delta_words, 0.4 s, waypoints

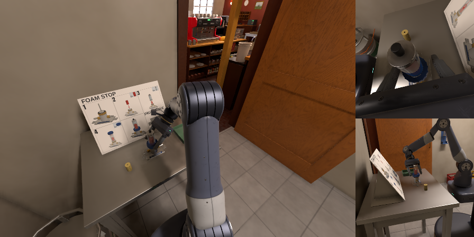R -133 502 432, -57 67 -48, -64 0 77, 75. Camera 580, 0 63 78, 100 0 0

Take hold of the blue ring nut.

R down 9 tipnear 1 ccw 16
